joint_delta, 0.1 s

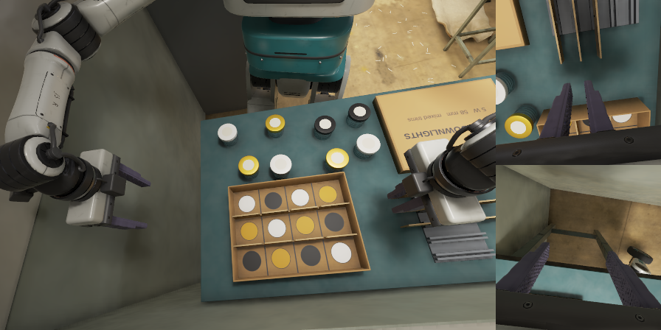R joints 91 37 -84 66 -92 97 -78, 579 -281 939, 0 0 -100, -96 -30 0, 90. L joints 114 52 -121 103 -78 76 -27, 461 280 903, 0 -1 -100, 95 30 0, 20. Torso joints 333. Base. Camera 619 59 1425, -33 -21 -92, -21 97 -14

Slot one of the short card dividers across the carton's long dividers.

L520586482503480526426500 B500500500
